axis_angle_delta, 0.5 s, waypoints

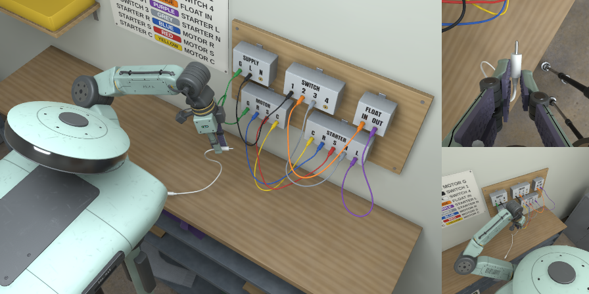R 500 -114 323, 7 -23 -97, -88 -48 5, 11. Base. Camera -238 -639 1410, 52 37 -77, 56 -83 -1

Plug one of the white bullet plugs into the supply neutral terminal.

position: 3.7 0.3 5.2; rotation: -0.18 0.23 0.95 40.9; gripper: 0.0
base: 0.0 0.0 0.0
